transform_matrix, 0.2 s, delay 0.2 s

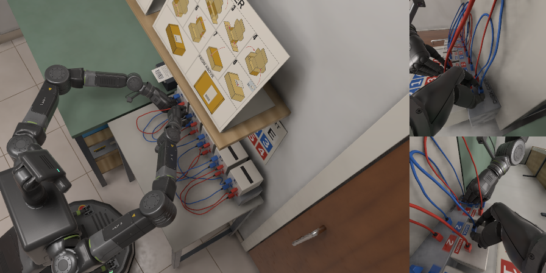R 678 133 126, 81 3 -58, -3 100 1, 5, tips 17 30 124, 16 57 126, 6 45 63, -10 43 56, -22 42 51. L 682 242 46, 80 -7 -60, 8 100 -1, 3, tips 18 -35 124, 16 -61 126, 7 -45 63, -10 -43 56, -22 -41 51. Base. Camera 270 -489 1544, 27 32 -91, 86 -50 8
right matrix: -0.580 -0.032 0.814 0.678 -0.009 0.999 0.033 0.133 -0.814 0.012 -0.580 0.126; gripper: 0.005; thumb: 0.017 0.030 0.124; index: 0.016 0.057 0.126; middle: 0.006 0.045 0.063; ring: -0.010 0.043 0.056; little: -0.022 0.042 0.051
left matrix: -0.595 0.084 0.799 0.682 0.043 0.996 -0.072 0.242 -0.802 -0.009 -0.597 0.046; gripper: 0.003; thumb: 0.018 -0.035 0.124; index: 0.016 -0.061 0.126; middle: 0.007 -0.045 0.063; ring: -0.010 -0.043 0.056; little: -0.022 -0.041 0.051
base: 0.000 0.000 0.000

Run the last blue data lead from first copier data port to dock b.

right matrix: -0.579 -0.026 0.815 0.675 -0.007 1.000 0.027 0.136 -0.815 0.010 -0.579 0.125; gripper: 0.000; thumb: 0.017 0.057 0.114; index: 0.022 0.030 0.113; ring: -0.010 0.043 0.057
left matrix: -0.596 0.078 0.799 0.677 0.032 0.997 -0.074 0.241 -0.803 -0.018 -0.596 0.046; gripper: 0.000; thumb: 0.018 -0.062 0.113; index: 0.020 -0.035 0.114
base: 0.001 0.000 -0.001
